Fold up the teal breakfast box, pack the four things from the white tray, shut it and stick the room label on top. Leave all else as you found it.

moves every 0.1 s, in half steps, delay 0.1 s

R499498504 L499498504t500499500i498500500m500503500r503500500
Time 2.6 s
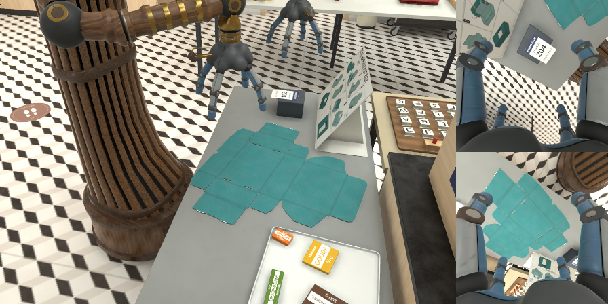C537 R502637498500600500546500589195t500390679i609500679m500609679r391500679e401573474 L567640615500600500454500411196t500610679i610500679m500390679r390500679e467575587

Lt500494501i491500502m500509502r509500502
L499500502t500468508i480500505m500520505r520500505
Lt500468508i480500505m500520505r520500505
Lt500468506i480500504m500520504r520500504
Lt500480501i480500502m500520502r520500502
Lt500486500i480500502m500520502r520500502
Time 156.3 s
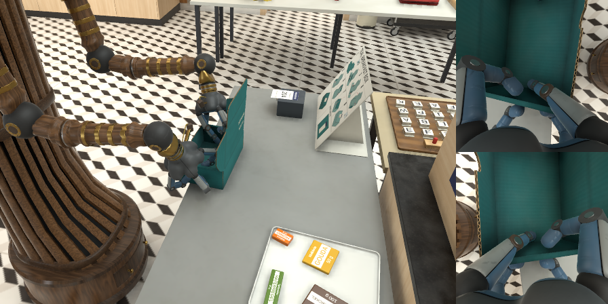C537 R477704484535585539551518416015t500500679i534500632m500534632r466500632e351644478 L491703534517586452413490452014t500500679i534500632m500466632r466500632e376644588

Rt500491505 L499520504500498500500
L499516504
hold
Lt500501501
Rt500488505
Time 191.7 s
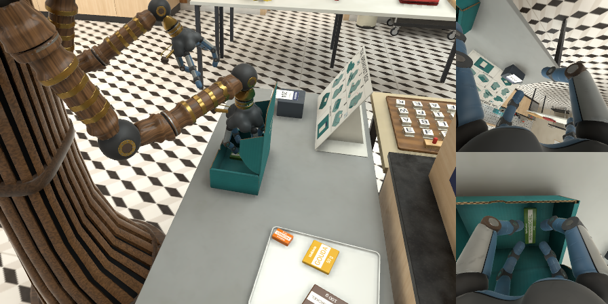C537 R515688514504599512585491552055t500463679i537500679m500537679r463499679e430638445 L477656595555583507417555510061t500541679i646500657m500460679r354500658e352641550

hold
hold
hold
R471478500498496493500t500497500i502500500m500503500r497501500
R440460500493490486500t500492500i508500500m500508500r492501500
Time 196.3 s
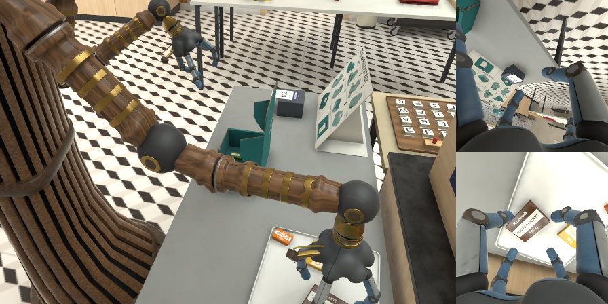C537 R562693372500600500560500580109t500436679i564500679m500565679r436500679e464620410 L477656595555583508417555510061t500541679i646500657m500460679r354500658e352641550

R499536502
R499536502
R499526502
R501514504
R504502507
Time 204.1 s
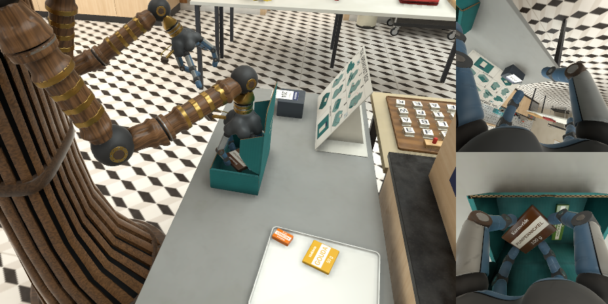C537 R512691495500600500585500552070t500445679i557500678m500534678r443499678e426641441 L477656596555583507417555510061t500541679i646500657m500460679r354500658e352641550

R499498496
hold
R499498496
hold
hold
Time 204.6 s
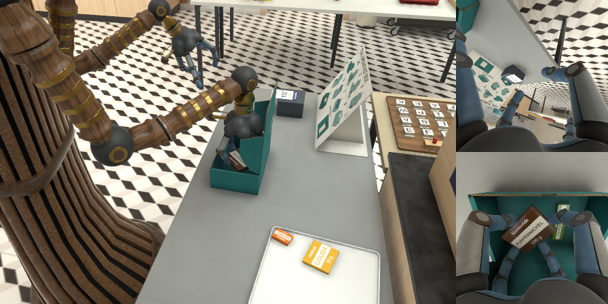C537 R513691495500600500585500552070t500445679i557500678m500534678r443499678e425641441 L477656595555583507417555510061t500541679i646500657m500460679r354500658e352641550

R497516497
R497534497
R497542497
R497542497
R499534498
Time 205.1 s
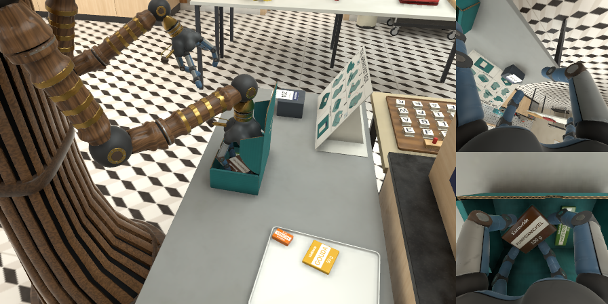C537 R512700494500600500585500552070t500445679i557500678m500534678r443499678e424641441 L477656595555583507417555510061t500541679i646500657m500460679r354500658e352641550

R498522499
R496510499
hold
R499498498
hold
Rt500508498i489499498m500490496r511498498
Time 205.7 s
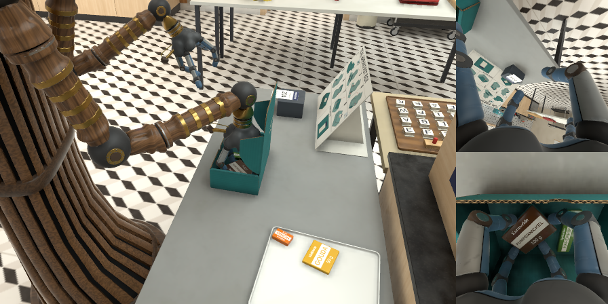C537 R512703494500600500585500552071t500444679i557500679m500534678r443499679e423642440 L477656595555583507417555510061t500541679i646500657m500460679r354500658e352641550

Rt500503500i496499500m500497499r504499500
Rt500499500i501500500m500501500r499500500
Rt500499500i501500500m500501500r499500500
Rt500498500i502500500m500502500r498500500
Rt500498500i502500500m500502500r498500500
Rt500495500i505500500m500507500r495500500
Rt500493500i508500500m500516500r492500500
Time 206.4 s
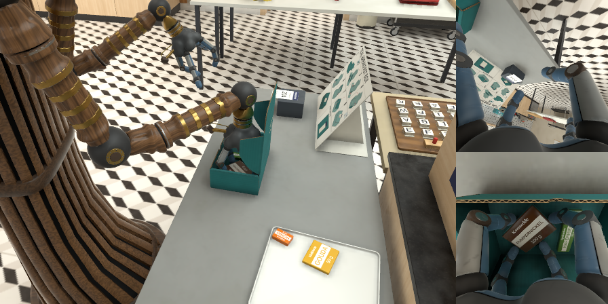C537 R512703494500600500585500552078t500441679i561500679m500538679r439499679e423642440 L477656595555583507417555510061t500541679i646500657m500460679r354500658e352641550

Rt500495500i506500500m500521500r494501500
Rt500498500i502500500m500521500r498501500
Ri498500500r502500500
Rr503500500
Rr502500500
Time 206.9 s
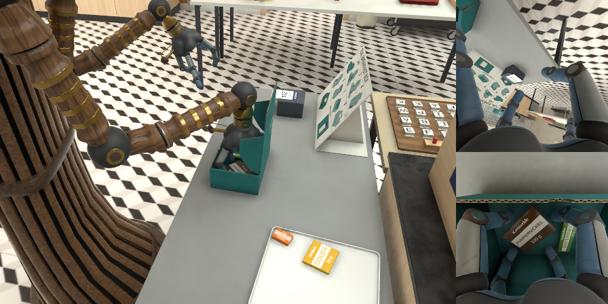C537 R512703494500600500585500552107t500436679i564500679m500563679r436500679e424642440 L477656595555583507417555510061t500541679i646500657m500460679r354500658e352641550

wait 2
R498494499
R498486499
R499464498
R499440498
R501420498
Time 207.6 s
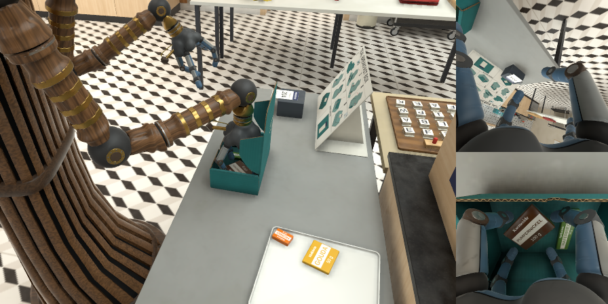C537 R512698494500600500585500552107t500436679i564500679m500563679r436500679e424641441 L477656595555583507417555510061t500541679i646500657m500460679r354500658e352641550

R498414499
R498444499
hold
R499498498
hold
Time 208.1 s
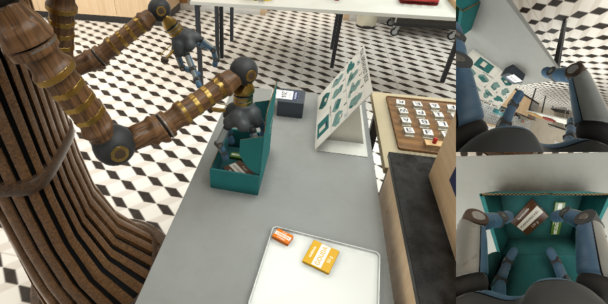C537 R512684495500600500585500552107t500436679i564500679m500563679r436500679e426640441 L477656596555583507417555510061t500541679i646500657m500460679r354500658e352641550

R494494498t500503500i497500500m500497500r503500500
R471478507498492493500t500506500i495500500m500495500r505500500
R441466511496484484500r505500500
R408476502495484482500t500501500i499500500m500499500r501500500
R389494482494488484500t500504499i494500499m500494499r506500499
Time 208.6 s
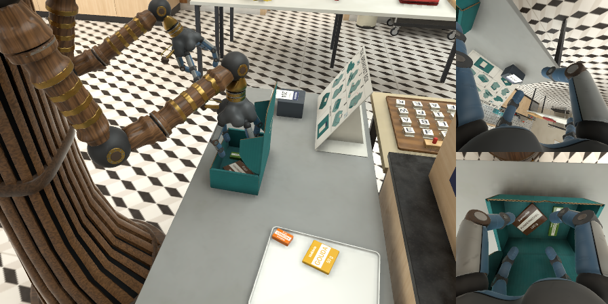C537 R504679496508600498581495558098t500441679i560500679m500559679r440500679e416644439 L478657596555583507417555510061t500541679i646500657m500460679r354500658e352641550

R407502439495490488500t500501500i498500500m500498500r502500500
R436504400497490495500t500504499i496500499m500496499r505500499
R461504377498490499500t500499500i500500501m500501500r499500500
R481502371498492501500r499500500
R517502376497492503500
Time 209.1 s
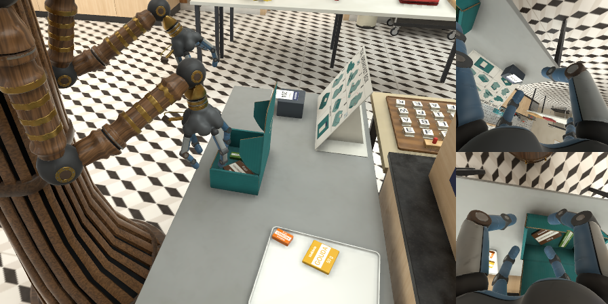C537 R485679474515599497574490567093t500443679i557500679m500556678r444500678e389647426 L477656595555583507417555510061t500541679i646500657m500460679r354500658e353641550

R550502385497490503500
R579502399498490506500
R598502415498492506500
R606500421499494504500
R606500421499492504500
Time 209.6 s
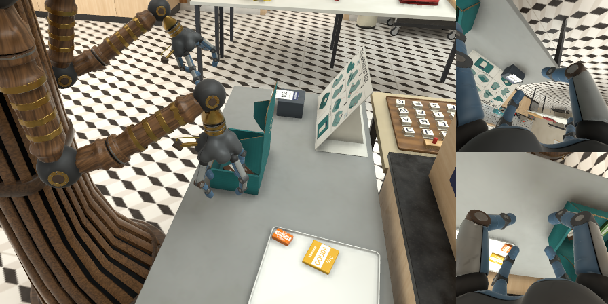C537 R504680446511599498568494573095t500442679i557500679m500557678r443500679e403646428 L478656595555583507417555510061t500541679i646500657m500460679r354500658e353641550

R604500421499492504500
R604500423499492504500
R604502423499492504500e604472505
R604506423499492504500
R605510425499492504500
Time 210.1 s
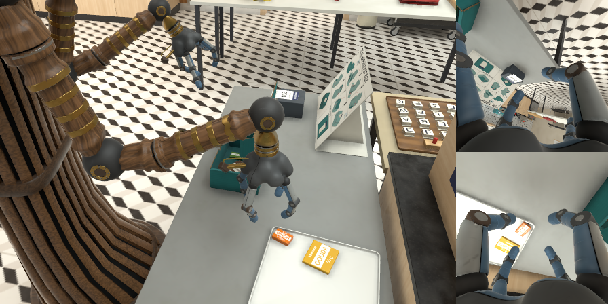C537 R533681424505600499562498579095t500442679i557500679m500557678r443500679e433639429 L477656595555583507417555510061t500541679i646500657m500460679r354500658e352641550

R603516424499492504500
R598522429499492502500
R586528436499492502500
R560536454500494500500
R534542474499496498500
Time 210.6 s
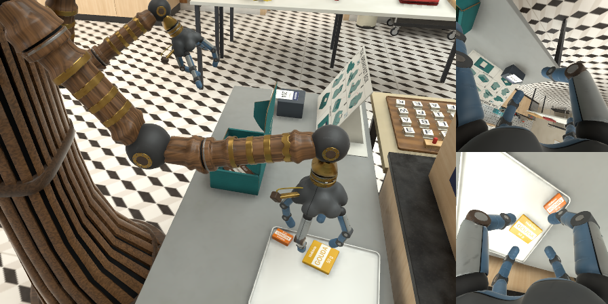C537 R559688406499600501555500583095t500442679i557500679m500557678r443500679e459625423 L478656595555583508417555510061t500541679i646500657m500460679r354500658e352641550

R513528489
hold
hold
R498500501
hold
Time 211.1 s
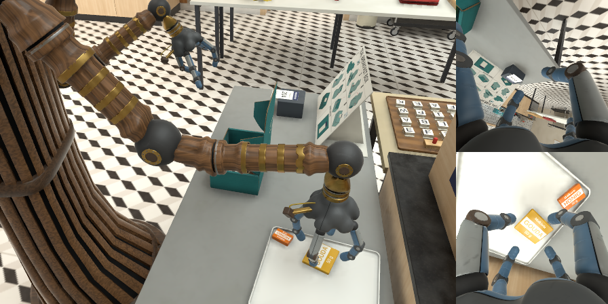C537 R562693403500600500554500584095t500442679i557500679m500557678r443500679e460625422 L477656595555583507417555510061t500541679i646500657m500460679r354500658e352641550

hold
hold
R498498501
hold
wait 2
R498520501500498500500
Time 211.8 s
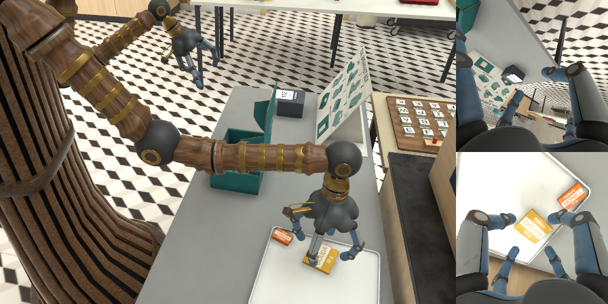C537 R562693404500600500554500584095t500442679i557500679m500557678r443500679e460625422 L477656595555583507417555510061t500541679i646500657m500460679r354500658e352641550

R498540501
R498542499
R499530498
R495514495
R491502489
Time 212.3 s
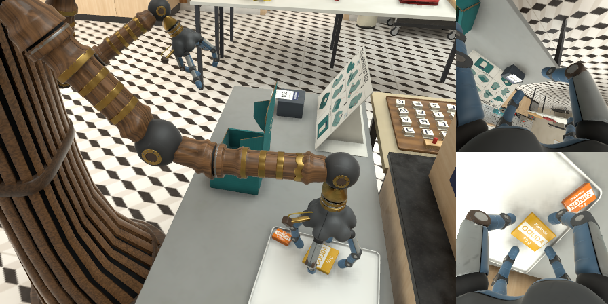C537 R562702403500600500553500585095t500442679i557500679m500557678r443500679e460624422 L478656595555583507417555510061t500541679i646500657m500460679r354500658e352641550

R489498487
R491498489
R496502499
R504504509
R504506509
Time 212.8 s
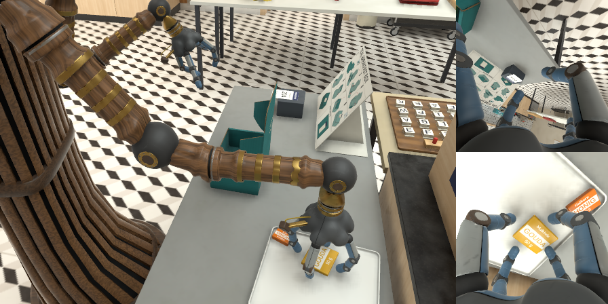C537 R561702402500600500554500584094t500442679i557500679m500556678r443500679e459625421 L477656595555583508417555510061t500541679i646500657m500460679r354500658e352641550

R499506502m500501501
R498502499
hold
hold
hold
hold
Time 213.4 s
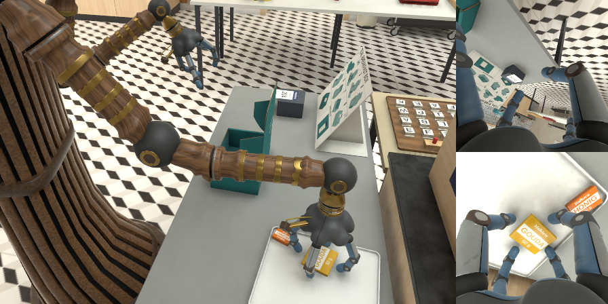C537 R562704402500600500553500584096t500442679i557500679m500558679r443500679e459625421 L477656595555583508417555510061t500541679i646500657m500460679r354500658e352641550

R498500499t500505500i494500499m500495499r504500500
Rm500495499
Ri494500500m500495500r504500500
Rt500505500i495500500m500496500r504500500
Ri496500500m500496500r504500500
Rt500504500i495500500m500495500r504500500
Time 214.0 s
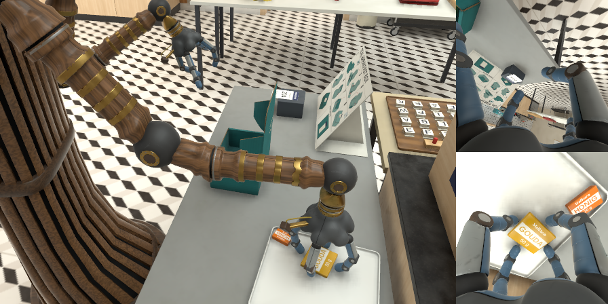C537 R562704402500600500553500584083t500450679i550500679m500552679r448500678e459625421 L477656595555583507417555510061t500541679i646500657m500460679r354500658e352641550

Rt500499500i495500500m499500500r504500500
Rt500499500i495500500m500501500r504500500
Ri495500500r504500500
Ri495500500r504500500
Ri499500500r499500500
Rt500504499i494500498m500494499r505500499
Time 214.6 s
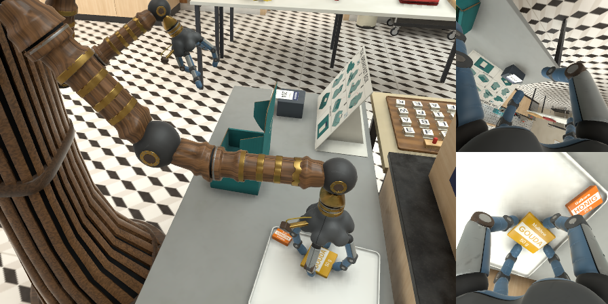C537 R562704402500600500553500584080t500451678i543500679m500550678r453500679e459625421 L477656595555583507417555510061t500541679i646500657m500460679r354500658e352641550

Rt500508498i489500496m500488497r511500497
Rt500511497i485500494m500484496r516500495
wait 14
R498498499
R498494499
R498486499
R498480499
R495464503t500509497i488500496m500487496r512500496
R488444507500504500500t500504499i489501497
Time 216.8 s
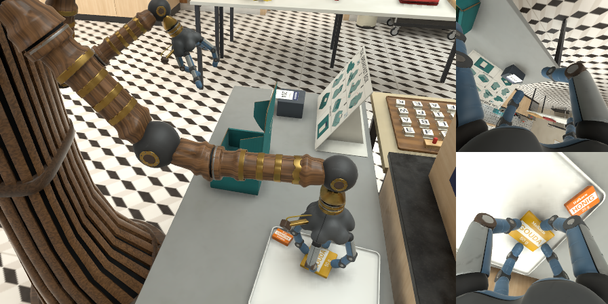C537 R561701402500600500554500584066t500458677i538499677m500543677r459499677e458626421 L477656595555583508417555510061t500541679i646500657m500460679r354500658e352641550

R470432521501508498500
R441436542501508496500
R416448558499508496500
R403460567499510496500m500493498
R400470572501510498500
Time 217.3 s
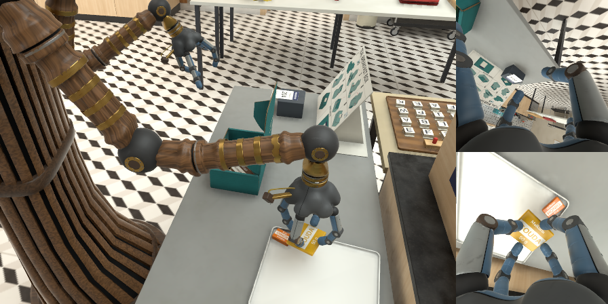C537 R547685413505600499559498580060t500462676i538498678m500542676r458498677e440636427 L477656595555583508417555510061t500541679i646500657m500460679r354500658e352641550

R428484553500506500500
R469496523
hold
hold
R499498498500500500500
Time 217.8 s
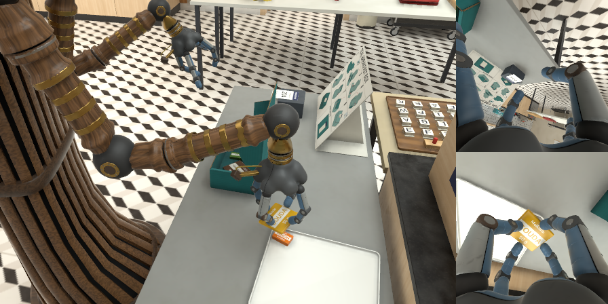C537 R535682422506600498562498578060t500462676i538498678m500541677r458498677e431640428 L478656595555583507417555510061t500541679i646500657m500460679r354500658e352641550

R496496499
hold
hold
hold
hold
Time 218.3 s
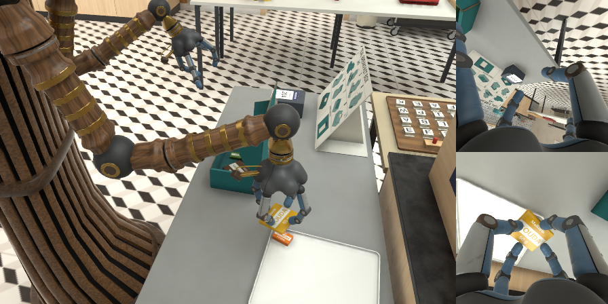C537 R535682422506600498562498578060t500462676i538498678m500541677r458498677e431640428 L477656595555583507417555510061t500541679i646500657m500460679r354500658e352641550

hold
hold
hold
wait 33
R505506483
R514514464501500502500
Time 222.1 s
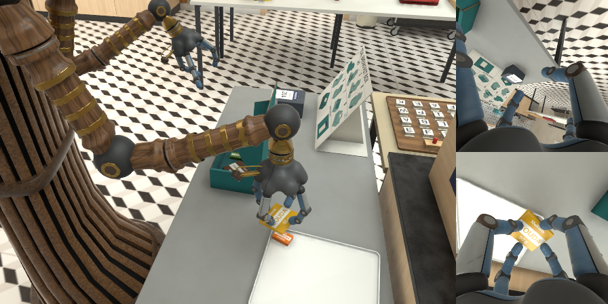C537 R536682420506600498562498578060t500462676i538498678m500541677r458498677e432640428 L477656595555583507417555510061t500541679i646500657m500460679r354500658e352641550

R519518453
R521518452501500502500
R520518449501500504500
R520516449
R520520449499500502500
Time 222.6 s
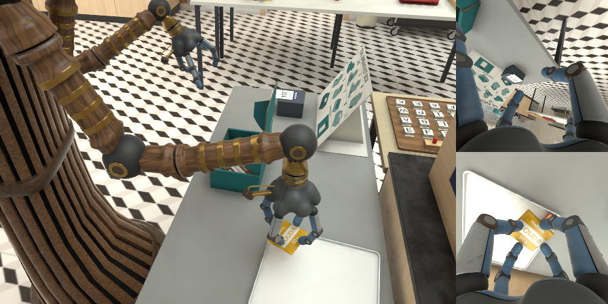C537 R542688407502600500562499578060t500462676i538498678m500541677r458498677e439637425 L478656595555583507417555510061t500541679i646500657m500460679r354500658e352641550

R519522451501500502500
R519524453
R518528457500500500500
R517532459
R516534463
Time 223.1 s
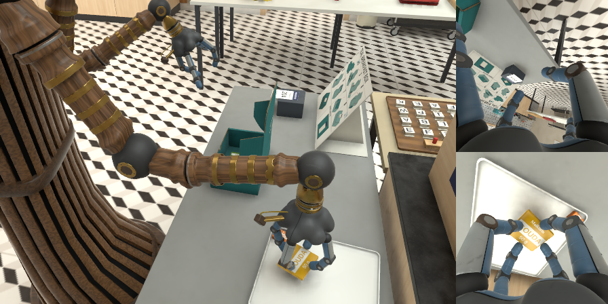C537 R547696394499600501562500578060t500462676i538498678m500541677r458498677e447633420 L477656595555583507417555510061t500541679i646500657m500460679r354500658e352641550

R507532473
R503526488
R499514496
hold
hold
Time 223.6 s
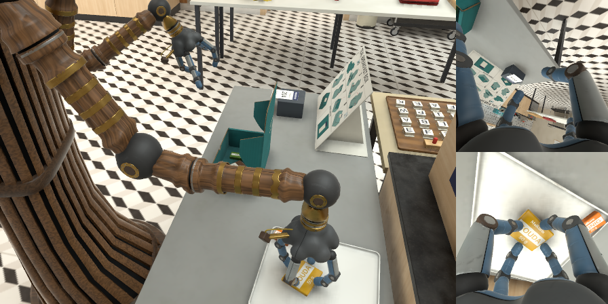C537 R549702391500600500562500578060t500462676i538498678m500541677r458498677e449632419 L477656595555583508417555510061t500541679i646500657m500460679r354500658e352641550

hold
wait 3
Rt500497501i494502497m500497499r507502498
Rt500489502i506502500m500506501r496502500
Rt500482503i518502501m500515502r485502501
Rt500482503i521502502m500517502r483502502
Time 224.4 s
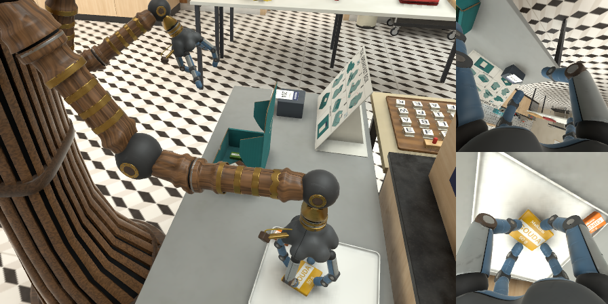C537 R549702391500600500562500578074t500452677i542499678m500546677r455499677e448632419 L477656595555583508417555510061t500541679i646500657m500460679r354500658e352641550

hold
hold
Rt500499500
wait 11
R498496499
hold
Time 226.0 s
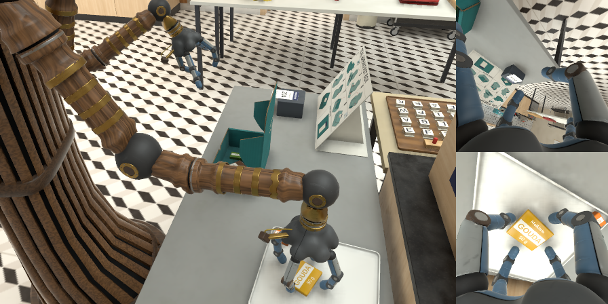C537 R549702391500600500562500578097t500441679i559500679m500558679r442500679e448632419 L477656595555583508417555510061t500541679i646500657m500460679r354500658e352641550

hold
R499502498
R498506493
R497508495
R498508499
